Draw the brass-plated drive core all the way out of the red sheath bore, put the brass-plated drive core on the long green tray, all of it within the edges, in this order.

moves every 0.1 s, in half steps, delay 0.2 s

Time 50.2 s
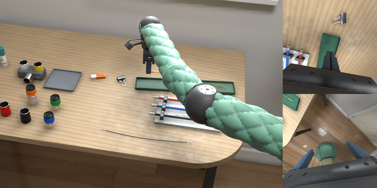C539 R669734589500600500575500566110e788697625 L515772610500600503505497600002e556708488

L500530497
L500524497
L500512497
hold
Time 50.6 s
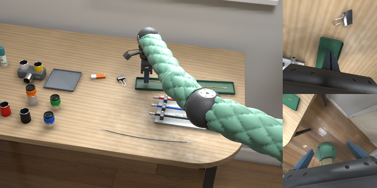C539 R669734589500600500575500566110e788697625 L514782610500600503505497600002e557712489

hold
hold
hold
L503496497501500499516
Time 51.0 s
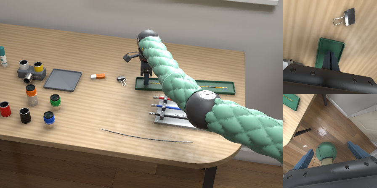C539 R669734589500600500575500566110e788697625 L514783610500600503505497600002e557712489

hold
L501496496500500500500
hold
L500494497500500500507
L500478497
